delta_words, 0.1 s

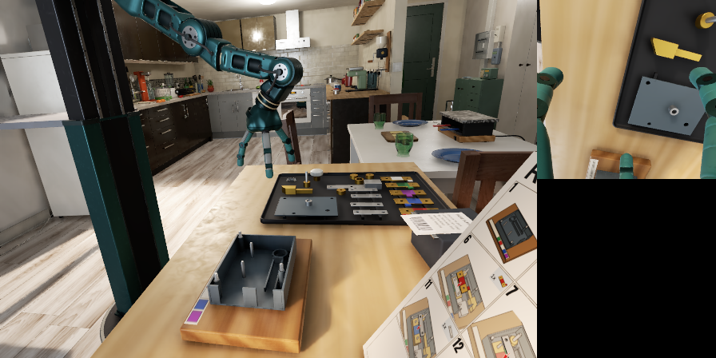R -21 231 802, 0 100 0, 90 0 -44, 148, tips 0 -84 153, 73 42 153, -73 42 153. Base. Camera 1154, -2 33 95, 100 7 0

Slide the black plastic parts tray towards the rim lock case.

hold
